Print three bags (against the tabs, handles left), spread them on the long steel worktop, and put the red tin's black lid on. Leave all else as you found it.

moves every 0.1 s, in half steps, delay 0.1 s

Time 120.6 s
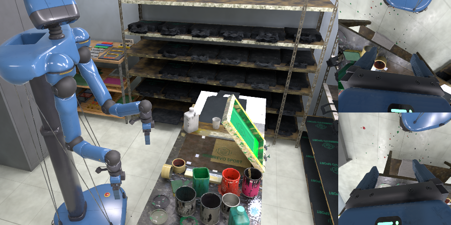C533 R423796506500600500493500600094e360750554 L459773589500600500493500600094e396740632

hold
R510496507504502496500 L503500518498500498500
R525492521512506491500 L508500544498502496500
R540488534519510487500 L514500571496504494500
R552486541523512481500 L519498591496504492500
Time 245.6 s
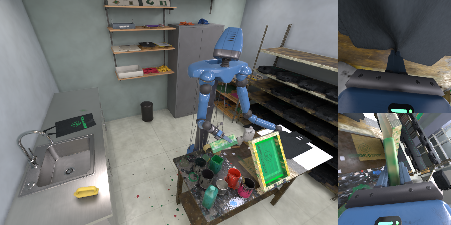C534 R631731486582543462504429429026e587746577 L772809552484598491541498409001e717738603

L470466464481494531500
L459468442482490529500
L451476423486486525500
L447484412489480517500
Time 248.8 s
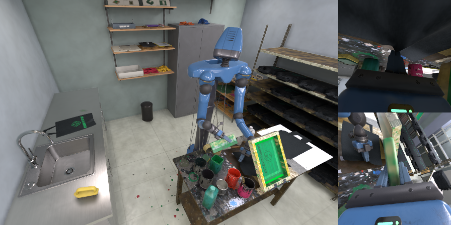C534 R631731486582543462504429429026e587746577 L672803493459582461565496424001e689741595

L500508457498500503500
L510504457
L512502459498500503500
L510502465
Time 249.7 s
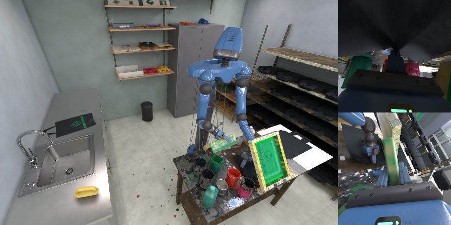C534 R631731486582543462504429429026e587746577 L673805479456580459565496424001e691734580

hold
L500500500500500500540
L500500500500500500540
L500500500500500500540
L502500501500500500540
L502498501500500500540
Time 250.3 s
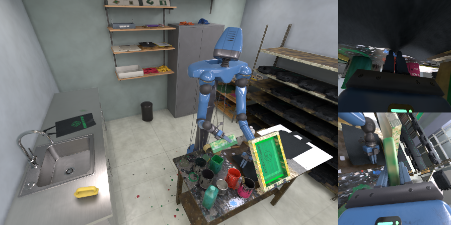C534 R631731486582543462504429429026e587746577 L673805479456580459564496424017e691734580

L499498502500500500534
hold
hold
hold
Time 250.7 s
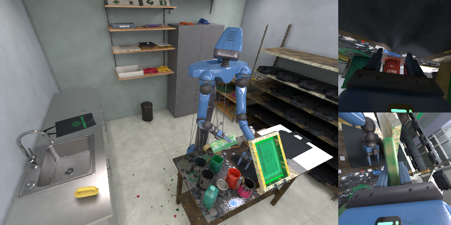C534 R631731486582543462504429429026e587746577 L673805480456580459564496424065e691734580

hold
L502494504498504496500
L501482511496512492500
L501470518497520488500
L501462521495528483500
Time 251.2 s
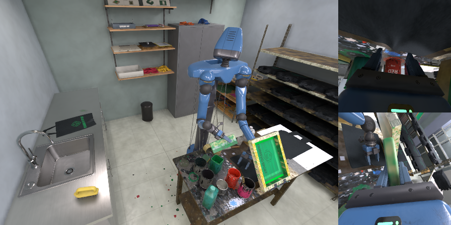C534 R631731486582543462504429429026e587746577 L673803481457581460561493421065e691735581

L505462532497526478500
L512468550504516472500
L518476562509500472500
L521488567514486473500
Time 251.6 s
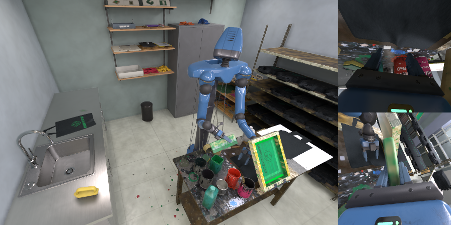C534 R631731486582543462504429429026e587746577 L675795488465587466545484412065e689738588

L523496568515480474500
L524498570517478475500
L524498570517476475500
L524496570517476475500
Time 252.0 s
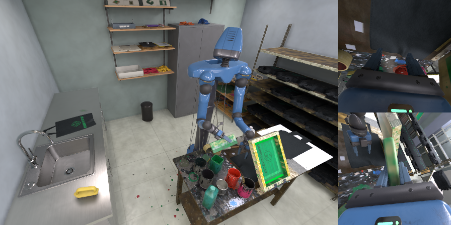C534 R631731486582543462504429429026e587746577 L680793503487596473552484416065e686743599

L523496568517476475500
L524496567516474477500
L524498560512470481528
L525498550508466486500
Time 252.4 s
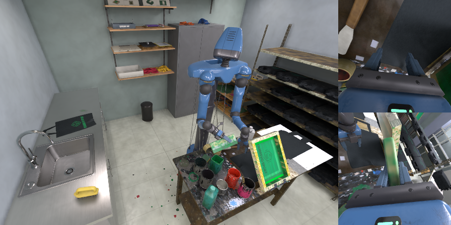C534 R631731486582543462504429429026e587746577 L685792519510598485564482426065e685745607

L524498537505464494500
L523500523500464500500
L522502514496464505500
L521500509494464508500
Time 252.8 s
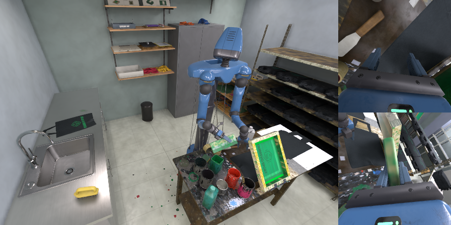C534 R631731486582543462504429429026e587746577 L690792527518598492581481445080e685745611

L519500505493464509500
L519500505494464508500
L519502505492464507500
L519502505492464507500
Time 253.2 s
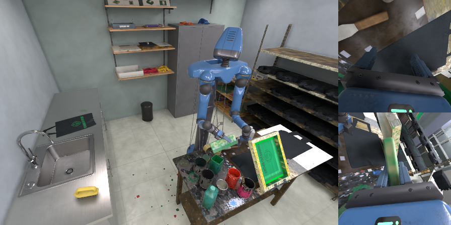C534 R631731486582543462504429429026e587746577 L695792528514599492594484471093e686746612

L521500506493464509500
L519500505491464508500
L519500505492464507500
L521500506494466508500
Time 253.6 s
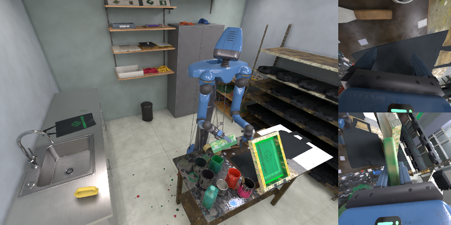C534 R631731486582543462504429429026e587746577 L699793529511599489599489499093e687746615

L521500506494466508500
L519500505492464507500
L518500504492468507500
L515500504493474505500
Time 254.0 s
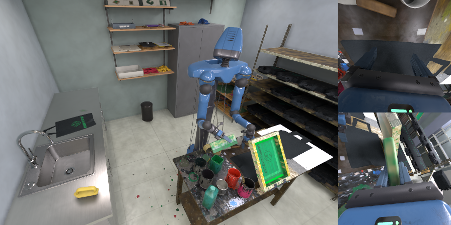C534 R631731486582543462504429429026e587746577 L704793530508599486596496527093e687746617

L509500502496482505500
L504500501
hold
hold
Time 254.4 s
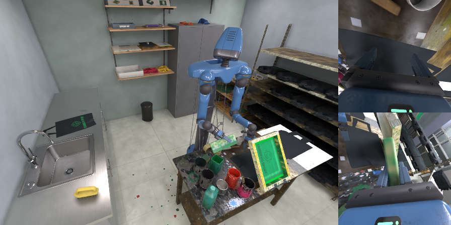C534 R631731486582543462504429429026e587746577 L706793531507599484592500540093e688746618

hold
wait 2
L519512492498502499500
L538526484498504499500
L550542478500506500500
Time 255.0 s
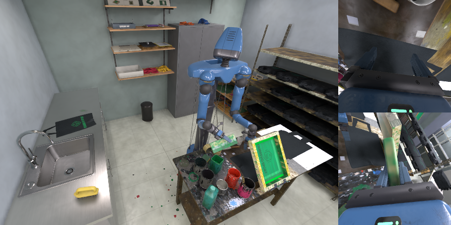C534 R631731486582543462504429429026e587746577 L709795530507598484592500539093e688746617

L553556475500506500500
L532562485
L511558496
L502542501
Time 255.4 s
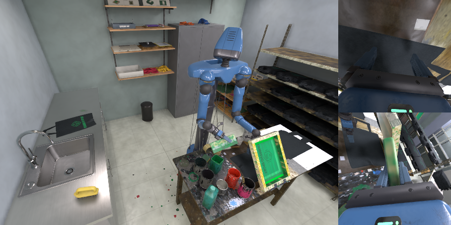C534 R631731485582543462504430429026e587746577 L717808525506599484593500536093e690745612

L499526502
L499512502
hold
hold
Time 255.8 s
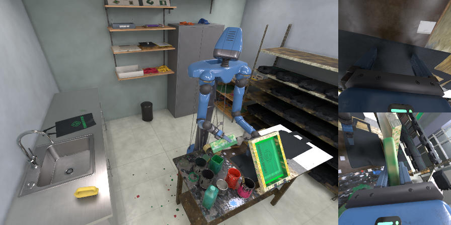C534 R631731486582543462504429429026e587746577 L717812525506598483593500536093e690745611

hold
hold
L490504510500496500500
L482504516500492500500
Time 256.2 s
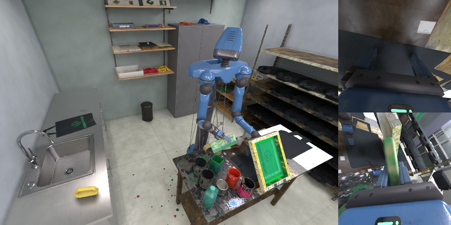C534 R631731486582543462504429429026e587746577 L717812526506598483593500536093e690745611

L477504520500490500500
L473504522502488501500
L473504522503488500500
L477504520503490500500
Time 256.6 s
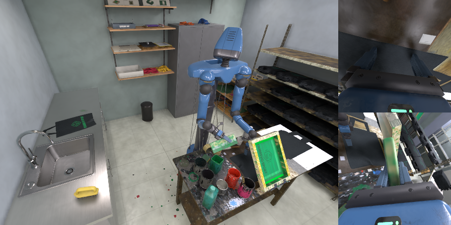C534 R631731486582543462504429429026e587746577 L712812529508598484590500544093e689746615

L486504515
hold
L498504506500500500500
hold
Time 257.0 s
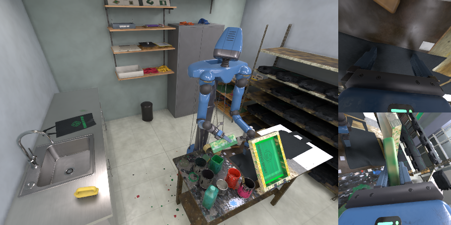C534 R631731486582543462504429429026e587746577 L710812531508598484588500547093e688746617

hold
hold
L494504508
L491500511503500500490
L491474508503500500490
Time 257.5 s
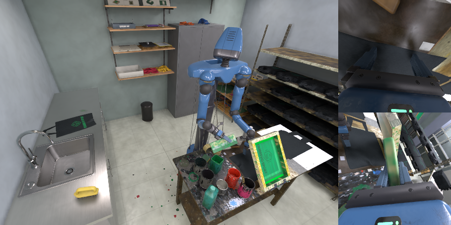C534 R631731486582543462504429429026e587746577 L710812531509598484588500547093e688746618

L484450498500502500460
L454456477500504500460
L421478458500504500460
L405492449500506500467
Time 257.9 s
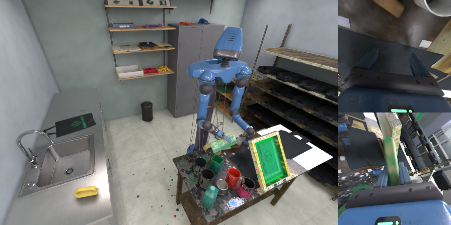C534 R631731486582543462504429429026e587746577 L705805530509598484589500546082e687746618

L404498448502506501500
L401498448502506501500
L404498450499506502500
L421500458499506502500
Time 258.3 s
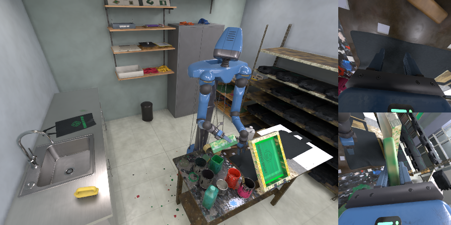C534 R631731486582543462504429429026e587746577 L683804518508598485591499542052e685745607

L442500470
L470498484
L491498495
hold
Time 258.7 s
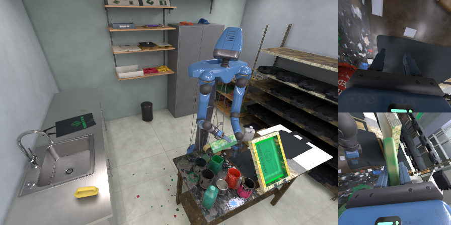C534 R631731486582543462504429429026e587746577 L670804511508598484592499540049e681743599

hold
hold
L500500500
hold
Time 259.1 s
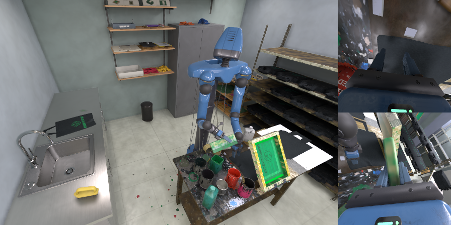C534 R631731486582543462504429429026e587746577 L670804511507598484592500540049e681743599

hold
L500522500
L502542501
L502542501
L497530500
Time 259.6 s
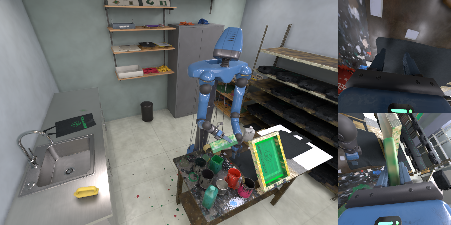C534 R631731486582543462504429429026e587746577 L670809511507598484592500540049e681742599

L489514501500498500500
L481504505500494500500
L478504506500494500500
L476504504500494500500
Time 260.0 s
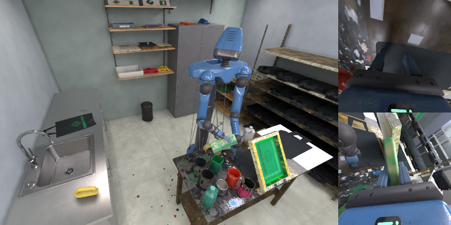C534 R631731486582543462504429429026e587746577 L668812511508598484591500542049e680742598

L483504505
hold
L496504502
hold
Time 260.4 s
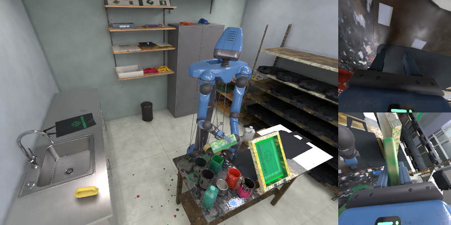C534 R631731486582543462504429429026e587746577 L665812512508598484590500544049e680742598

hold
L496478502
L498450503500500500517
L503422502492504497500
L508408506485508493500
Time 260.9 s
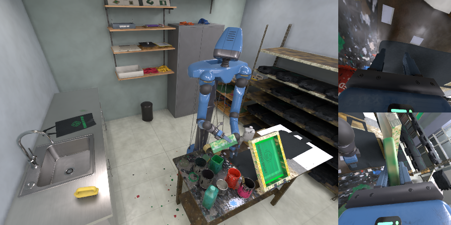C534 R631731485582543462504429429026e587746577 L665805512508598483590500544049e680742599

L509400507481508492500
L511400506481510492500
L512400504479510491500
L513398500479510491500
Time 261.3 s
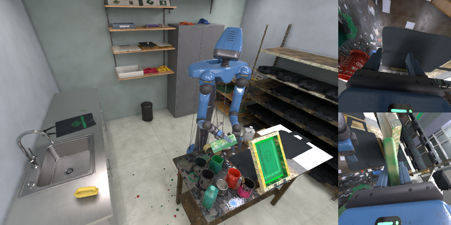C534 R631731486582543462504429429026e587746577 L667783513512594468593501537066e681744606

L514398495482508491500
L516400492482508491500
L517400488481508492500
L520400485482506494500
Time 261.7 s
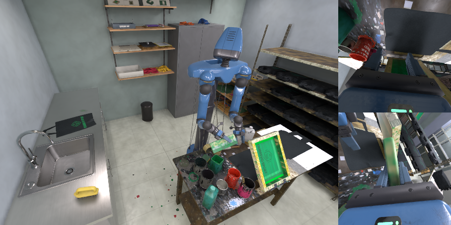C534 R631731486582543462504429429026e587746577 L670760512515587453595500530066e682745609

L520402480484506495500
L520402478484506495500
L521404476484506495500
L521408476485506496500
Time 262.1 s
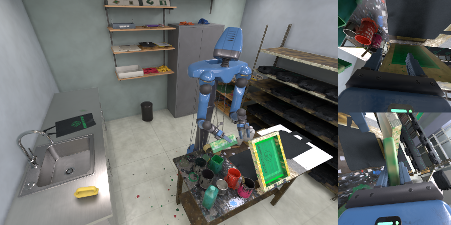C534 R631731486582543462504429429026e587746577 L675738508516580442597500526066e680743602

L518424481488504496500
L513444487490502497500
L507470495
L503490500
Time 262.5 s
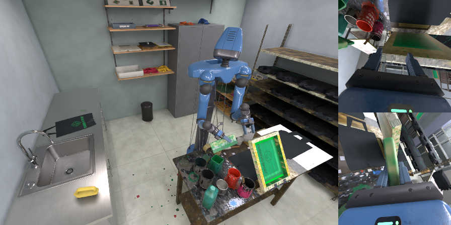C534 R631731486582543462504429429026e587746577 L678723504515574435597500523066e680741594

hold
L500500500
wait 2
L510488477503496500489
L523474452504490501500
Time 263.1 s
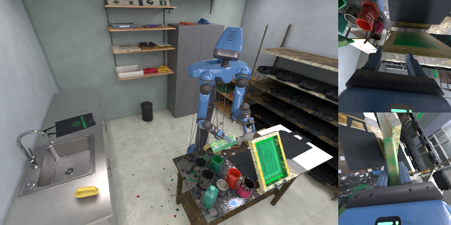C534 R631731486582543462504429429026e587746577 L679723503516574435597500523066e680740593

L534464430506484502500
L537462420508482503500
L533480429510484503500
L525506451512486504500
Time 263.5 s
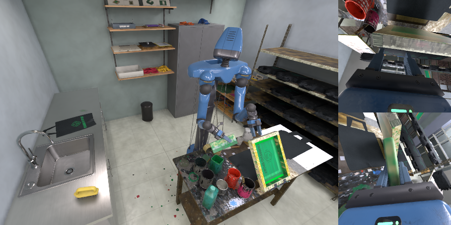C534 R631731486582543462504429429026e587746577 L686716487522578441594500535055e679732576

L509536489513492505500
L492558524513498505500
L478568551511500506500
L471574569511500506500
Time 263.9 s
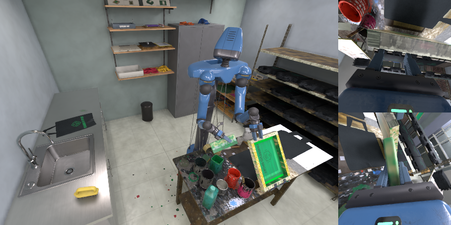C534 R631731486582543462504429429026e587746577 L687725487521584451592500540055e680729572

L469578572512500504500
L469582569512500504500
L471584566512500504500
L474588563513500505500
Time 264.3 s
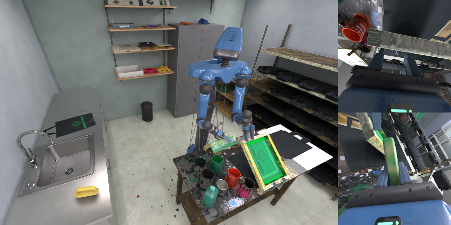C534 R631731486582543462504429429026e587746577 L680742502519589458592500540055e680738587

L474592559513502505500
L478594554512502504500
L480596548512500504500
L481596544512500504500
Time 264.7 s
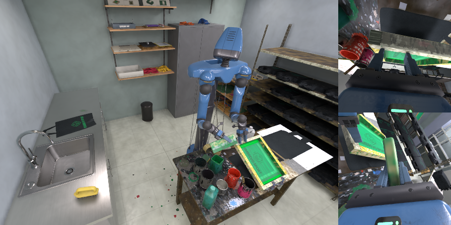C534 R631731486582543462504429429026e587746577 L675762514515593466592500539055e681743602

L483596538512500504500
L488594531511500506500
L490586525511502506500
L492576519510502503500
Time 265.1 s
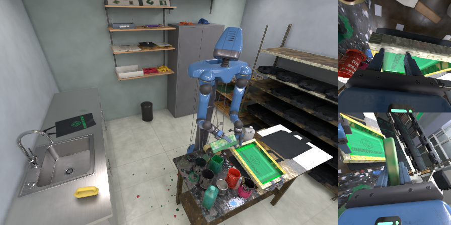C534 R631731486582543462504429429026e587746577 L672782521512596473592500540055e683745612

L495568513508500503500
L496562512508500503500
L497554510506500502500
L497546508506500502500
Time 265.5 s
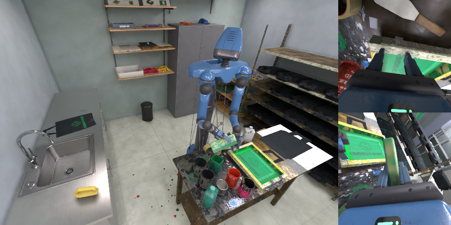C534 R631731486582543462504429429026e587746577 L670797524509597479592500540055e684746614

L498530506
hold
hold
hold
hold
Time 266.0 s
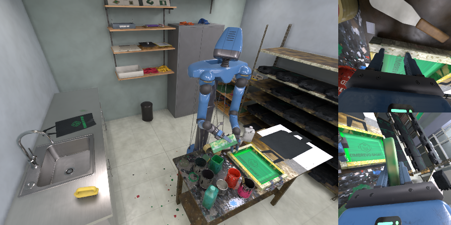C534 R631731486582543462504429429026e587746577 L670801525508598481592500540055e684746614

R514508511508498506500 L510472500491504495500
R533520523517496511500 L522442502481506492500
R548528533523496513500 L536418503473506492500
R556534539526494515500 L548408504472508491500
